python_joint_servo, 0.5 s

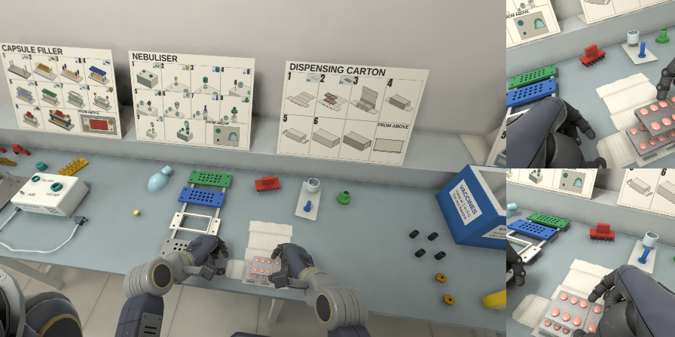R joints 11 -29 -26 116 7 -47 15, 332 -16 863, 1 48 -88, 100 -1 0, 25, tips 16 19 124, 14 75 125, 6 45 63, -10 43 56, -22 41 51. L joints 19 -29 -8 117 28 -57 -13, 333 120 851, 0 -42 -91, -100 1 0, 16, tips 15 -24 124, 15 -66 125, 6 -44 74, -10 -41 66, -22 -39 60. Torso joints 654. Base. Camera 108 10 1512, 65 8 -76, 13 -99 0
right.servo_j([0.193, -0.498, -0.456, 2.019, 0.126, -0.825, 0.261])
right.gripper.move(0.025)
right.move_thumb(0.016, 0.019, 0.124)
right.move_index(0.014, 0.075, 0.125)
right.move_middle(0.006, 0.045, 0.063)
right.move_ring(-0.010, 0.043, 0.056)
right.move_little(-0.022, 0.041, 0.051)
left.servo_j([0.325, -0.509, -0.147, 2.046, 0.489, -0.993, -0.235])
left.gripper.move(0.016)
left.move_thumb(0.015, -0.024, 0.124)
left.move_index(0.015, -0.066, 0.125)
left.move_middle(0.006, -0.044, 0.074)
left.move_ring(-0.010, -0.041, 0.066)
left.move_little(-0.022, -0.039, 0.060)
torso.move(0.654)
base.move(0.000, 0.000, 0.000)

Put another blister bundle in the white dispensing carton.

right.servo_j([0.210, -0.492, -0.521, 1.968, 0.064, -0.778, 0.316])
right.gripper.move(0.010)
right.move_thumb(0.016, 0.034, 0.121)
right.move_index(0.016, 0.059, 0.122)
right.move_little(-0.021, 0.041, 0.051)
left.servo_j([0.325, -0.509, -0.149, 2.047, 0.484, -0.993, -0.231])
left.gripper.move(0.012)
left.move_thumb(0.015, -0.028, 0.124)
left.move_little(-0.021, -0.039, 0.059)
